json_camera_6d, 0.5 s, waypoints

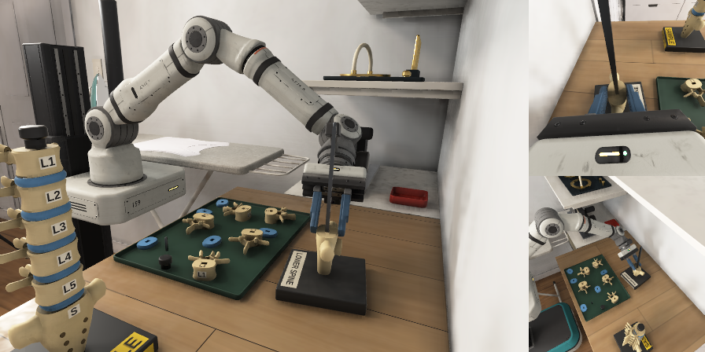R 106 84 567, -23 75 -62, -96 -9 25, 34. Camera 1163, 1 -96 -28
{"arm": {"position": [0.106, 0.084, 0.567], "rotation": [-0.131, -0.653, -0.746, -0.965, -0.089, 0.247], "gripper": 0.034}}

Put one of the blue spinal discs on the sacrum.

{"arm": {"position": [0.106, 0.087, 0.567], "rotation": [-0.125, -0.651, -0.748, -0.965, -0.097, 0.245], "gripper": 0.045}}
